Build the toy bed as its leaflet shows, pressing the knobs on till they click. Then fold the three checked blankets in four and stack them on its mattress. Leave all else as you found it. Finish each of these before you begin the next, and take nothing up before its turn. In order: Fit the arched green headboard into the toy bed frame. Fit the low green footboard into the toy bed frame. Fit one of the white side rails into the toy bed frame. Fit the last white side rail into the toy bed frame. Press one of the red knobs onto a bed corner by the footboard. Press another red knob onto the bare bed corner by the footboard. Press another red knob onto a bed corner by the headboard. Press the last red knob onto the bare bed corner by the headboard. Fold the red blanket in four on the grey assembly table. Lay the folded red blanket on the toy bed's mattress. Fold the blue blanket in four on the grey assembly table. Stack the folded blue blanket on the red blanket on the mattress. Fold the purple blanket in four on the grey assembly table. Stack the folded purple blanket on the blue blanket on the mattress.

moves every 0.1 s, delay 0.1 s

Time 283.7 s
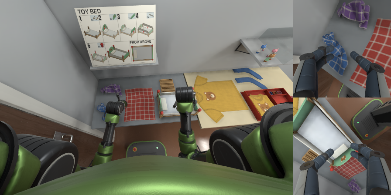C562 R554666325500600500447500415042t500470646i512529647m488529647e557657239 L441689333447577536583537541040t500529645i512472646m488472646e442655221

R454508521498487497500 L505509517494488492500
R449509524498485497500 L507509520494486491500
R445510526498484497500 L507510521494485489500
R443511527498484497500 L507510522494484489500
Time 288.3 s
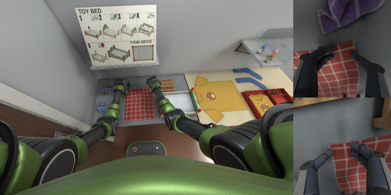C563 R512721386500600499503499400041t500470645i512529647m488529647e541645290 L455721382500600498519502598041t500530645i512472646m488472646e448648280

Rt500505500m500495500 Lt500496500i500505500m500504500
Ri500494500m500495500
Rt500505500i500494500m500495500 Lt500496500i500505500m500504500
Rt500505500i500494500m500495500 Lt500496500i500505500m500504500
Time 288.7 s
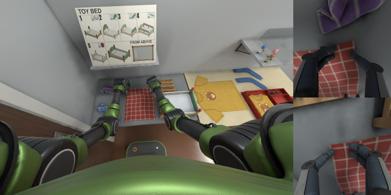C563 R512721386500600499503499400034t500473646i512524647m488524647e541645289 L455721382500600498519502598033t500526645i512476646m488475646e448648280

Rt500505500i500494500m500495500 Lt500496500i500505500m500504500
Rt500506500i500494500m500495500 Lt500496500i500505500m500504500
Rt500506500i500494500m500495500 Lt500496500i500505500m500504500
Rt500506500i500494500m500495500 Lt500496500i500505500m500504500
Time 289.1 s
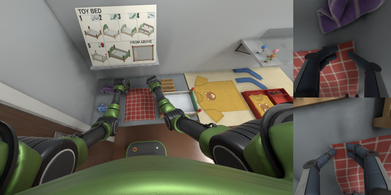C563 R512721387500600499503499400024t500477646i512518647m488519647e542645289 L455721382500600498519502598024t500522645i512482646m488480646e448648280

Rt500507500i500494500m500495500 Lt500496500i500505500m500504500
Rt500507499i500494499m500495500 Lt500496500i500505500m500504500
Rt500502499i500494500m500495500 Lt500496500i500505500m500504500
Ri500494500m500495500 Lt500496500i500505500m500504500
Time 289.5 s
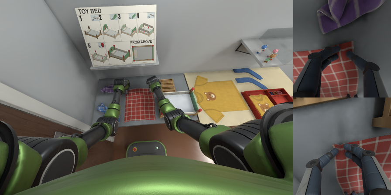C563 R512721387500600500503500400013t500482646i512511647m488513647e541645289 L455721382500600498519502598015t500518645i512487647m488484646e448648280

Ri500495500m500495500 Lt500495500i500505500m500504500
Ri500494500m500495500 Lt500495500i500505500m500504500
Ri500493499m500495500 Lt500495500i500505500m500504500
Ri500498499m500494500 Lt500495500i500505500m500504500
